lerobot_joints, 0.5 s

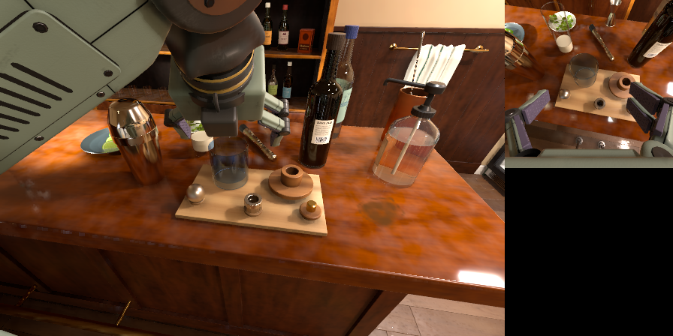R joints -91 111 27 125 67 103 -60, 533 86 181, 62 10 -78, 16 -99 0, 120. Torso joints 597. Base. Head 8 37. Camera 242 12 340, 79 11 -60, 14 -99 0
{"j1.pos": -91.1, "j2.pos": 111.0, "j3.pos": 26.5, "j4.pos": 125.2, "j5.pos": 66.5, "j6.pos": 102.5, "j7.pos": -59.7, "grip.pos": 100, "t1.pos": 596.5, "forward.pos": 0.0, "left.pos": 0.0, "turn_left.pos": 0.0, "pan.pos": 7.9, "tilt.pos": 37.1}

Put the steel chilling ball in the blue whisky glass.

{"j1.pos": -94.4, "j2.pos": 108.5, "j3.pos": 29.0, "j4.pos": 129.1, "j5.pos": 68.7, "j6.pos": 102.3, "j7.pos": -62.9, "grip.pos": 71, "t1.pos": 596.5, "forward.pos": 0.0, "left.pos": 0.0, "turn_left.pos": 0.0, "pan.pos": 7.8, "tilt.pos": 37.1}
